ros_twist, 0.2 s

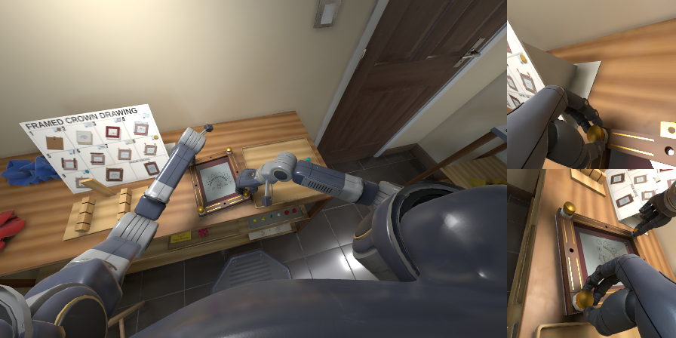R 383 -56 851, 0 0 -100, 46 89 0, 8, tips 10 37 123, 24 65 125, 6 56 124, -10 43 56, -22 42 51. L 593 162 853, 0 0 -100, -71 -71 0, 15, tips 15 -30 124, 25 -60 126, 5 -60 125, -10 -42 56, -22 -42 51. Base. Head -13 57. Camera 101 -18 1467, 52 -12 -84, -22 -97 0

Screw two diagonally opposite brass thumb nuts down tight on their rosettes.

right_twist: {linear: {x: 0.000, y: 0.000, z: 0.000}, angular: {x: 0.00, y: 0.00, z: 0.00}}
right_gripper: {position: 0.000}
right_thumb: {thumb_x: 0.000, thumb_y: 0.000, thumb_z: 0.000}
right_index: {index_x: 0.000, index_y: 0.000, index_z: 0.000}
right_middle: {middle_x: 0.000, middle_y: 0.000, middle_z: 0.000}
right_ring: {ring_x: 0.000, ring_y: 0.000, ring_z: 0.000}
right_little: {little_x: 0.000, little_y: 0.000, little_z: 0.000}
left_twist: {linear: {x: 0.001, y: -0.001, z: 0.004}, angular: {x: 0.01, y: -0.01, z: -0.84}}
left_gripper: {position: 0.001}
left_thumb: {thumb_x: 0.000, thumb_y: 0.000, thumb_z: 0.000}
left_index: {index_x: 0.000, index_y: 0.000, index_z: 0.000}
left_middle: {middle_x: 0.000, middle_y: 0.000, middle_z: 0.000}
left_ring: {ring_x: 0.000, ring_y: 0.000, ring_z: 0.000}
left_little: {little_x: 0.000, little_y: 0.000, little_z: 0.000}
cmd_vel: {linear: {x: 0.000, y: 0.000}, angular: {z: 0.00}}
head: {pan: 0.00, tilt: 0.00}
